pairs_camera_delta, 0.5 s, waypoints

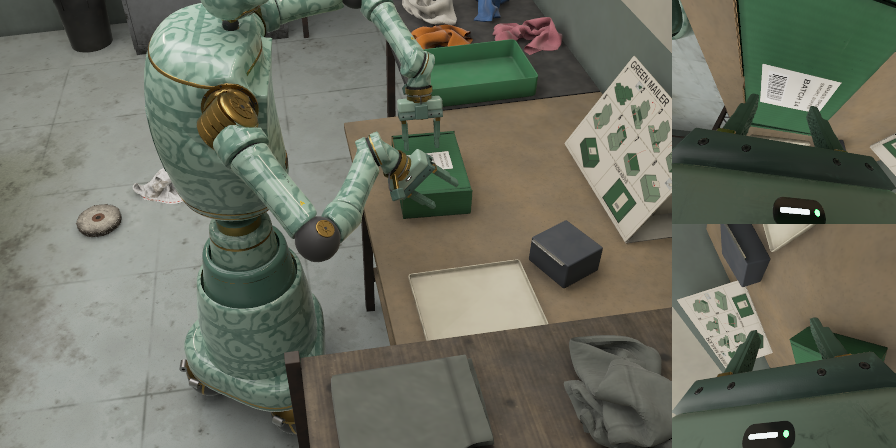R 250 -74 1773, 80 42 42, -60 62 51, 70. L 224 -208 1960, 9 93 36, 100 -9 -1, 68. Base. Camera 1282, -6 -75 -66

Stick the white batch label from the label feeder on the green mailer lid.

R: position x=+0 y=+0 z=+0 rotation rx=-0.1 ry=+0.1 rz=+0.0 | L: position x=-27 y=-111 z=+53 rotation rx=+0.0 ry=-0.2 rz=+0.0 grip=+12 | base forward=+0 left=+0 turn_left=+0.0
